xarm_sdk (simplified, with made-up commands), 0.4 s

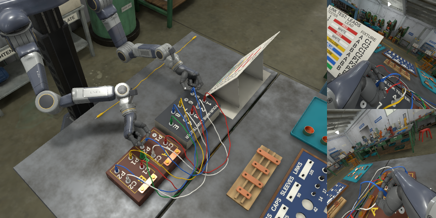R 722 -125 139, 86 19 -47, 21 -98 0, 0, tips 19 35 106, 19 57 106, 7 45 63, -10 43 55, -22 42 50. L 705 188 165, 64 -61 -46, -69 -72 0, 0, tips 18 -36 105, 19 -57 107, 6 -45 63, -10 -43 55, -22 -42 50. Base. Camera 1149 -499 1058, -42 46 -78, 74 67 -1
right.set_servo_cartesian([722.2, -125.0, 139.4, -179.5, -62.2, 11.6])
right.set_gripper_position(3)
right.move_thumb(19.0, 35.5, 106.0)
right.move_index(18.7, 56.5, 106.0)
right.move_middle(6.6, 45.0, 62.6)
right.move_ring(-10.2, 43.4, 55.4)
right.move_little(-21.9, 42.1, 50.5)
left.set_servo_cartesian([704.6, 187.5, 165.0, -179.4, -62.4, -44.1])
left.set_gripper_position(0)
left.move_thumb(17.5, -36.0, 105.4)
left.move_index(18.7, -56.8, 107.1)
left.move_middle(6.4, -45.0, 62.8)
left.move_ring(-10.3, -43.1, 55.3)
left.move_little(-22.1, -41.8, 50.3)
base.move(0.0, 0.0, 0.0)

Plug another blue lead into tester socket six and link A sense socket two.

right.set_servo_cartesian([700.8, -118.2, 90.0, -179.7, -62.1, 10.9])
right.set_gripper_position(0)
right.move_thumb(19.1, 47.1, 100.8)
right.move_index(21.0, 44.7, 99.3)
right.move_middle(6.6, 45.1, 61.7)
right.move_ring(-10.3, 43.7, 55.2)
right.move_little(-21.2, 41.3, 51.0)
left.set_servo_cartesian([683.2, 185.9, 113.8, -179.7, -62.3, -44.3])
left.set_gripper_position(4)
left.move_thumb(18.6, -47.2, 100.4)
left.move_index(21.6, -43.8, 98.0)
left.move_middle(6.4, -45.0, 61.8)
left.move_ring(-10.5, -43.3, 54.9)
left.move_little(-21.4, -41.0, 50.4)
